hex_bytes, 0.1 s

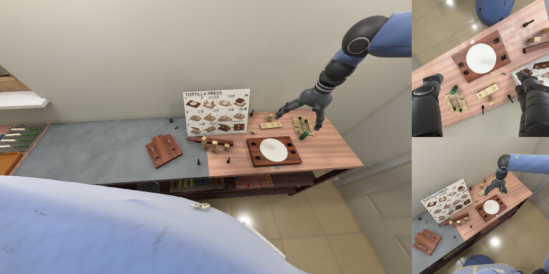R 446 507 453, 0 100 0, -89 0 46, 152, tips 0 -92 177, 15 90 178, -15 90 178. Base. Head 27 55. Camera 1694, 0 82 57, 100 0 0

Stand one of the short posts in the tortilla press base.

8008008008008008000008008008008008008008008008008097638AB800800
